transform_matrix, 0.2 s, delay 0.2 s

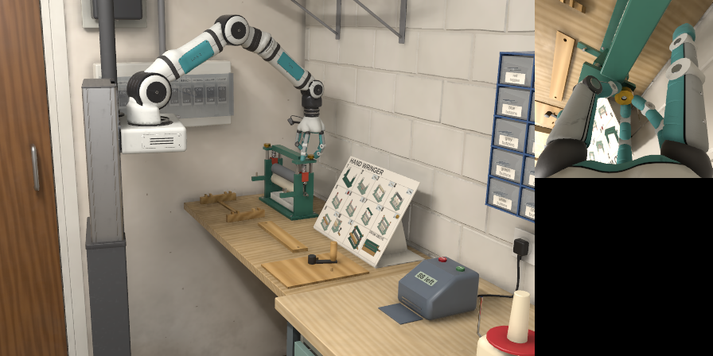R 681 201 1092, 1 1 -100, 96 -29 1, 26, tips 0 -19 146, 97 -32 142, 12 17 146, -10 19 147, -100 -33 139. Base. Camera -77 -2045 1598, 24 94 -25, 97 -25 1
matrix: 0.292 0.956 0.008 0.681 0.956 -0.292 0.005 0.201 0.007 0.006 -1.000 1.092; gripper: 0.026; thumb: 0.000 -0.019 0.146; index: 0.097 -0.032 0.142; middle: 0.012 0.017 0.146; ring: -0.010 0.019 0.147; little: -0.100 -0.033 0.139
base: 0.000 0.000 0.000

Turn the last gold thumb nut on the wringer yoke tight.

matrix: -0.138 0.990 0.003 0.680 0.990 0.138 -0.002 0.200 -0.003 0.003 -1.000 1.093; gripper: 0.032; thumb: 0.000 -0.024 0.145; index: 0.097 -0.033 0.142; middle: 0.014 0.021 0.145; ring: -0.014 0.022 0.145; little: -0.102 -0.034 0.138
